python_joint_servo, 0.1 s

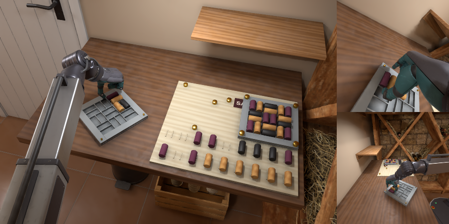R joints 0 92 249 -29 -69 55, 861 -77 909, 0 1 -100, 63 -77 -1, 38, tips 15 5 122, 15 83 123, 7 33 76, -8 28 70, -17 31 61. Torso joints 584. Base. Camera 42 -300 1725, 66 1 -75, 1 -100 0
arm.servo_j([0.004, 1.606, 0.249, -0.512, -1.208, 0.969])
arm.gripper.move(0.038)
arm.move_thumb(0.015, 0.005, 0.122)
arm.move_index(0.015, 0.083, 0.123)
arm.move_middle(0.007, 0.033, 0.076)
arm.move_ring(-0.008, 0.028, 0.070)
arm.move_little(-0.017, 0.031, 0.061)
torso.move(0.584)
base.move(0.000, 0.000, 0.000)

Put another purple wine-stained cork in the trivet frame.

arm.servo_j([0.041, 1.632, 0.215, -0.472, -1.160, 0.854])
arm.gripper.move(0.043)
arm.move_thumb(0.015, 0.003, 0.121)
arm.move_index(0.015, 0.087, 0.122)
arm.move_middle(0.006, 0.036, 0.084)
arm.move_ring(-0.008, 0.030, 0.074)
arm.move_little(-0.017, 0.032, 0.069)
